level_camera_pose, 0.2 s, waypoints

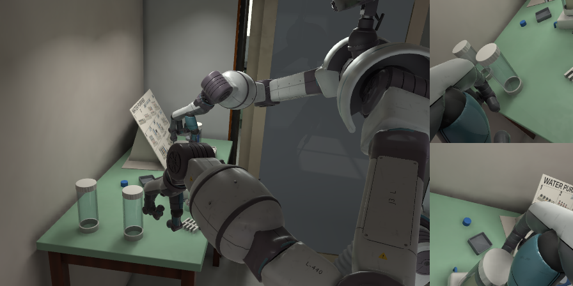R -90 458 1232, -2 100 -2, -81 0 58, 32, tips 21 22 153, 21 94 154, 9 56 79. L -105 529 809, 0 100 0, 74 0 -67, 18, tips 24 -31 133, 25 -86 136, 9 -54 93. Base. Camera 663, 2 34 94, 100 -6 0
R478615558498600498419500558032t500500500i500500500m500500500 L474632452500600500574500433018t500500500i500500500m500500500 B500500500

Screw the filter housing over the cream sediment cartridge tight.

R477614557498600499419499559019t500499500i500501500 L474632452499600500574500433018i500501499m500499499 B500500501
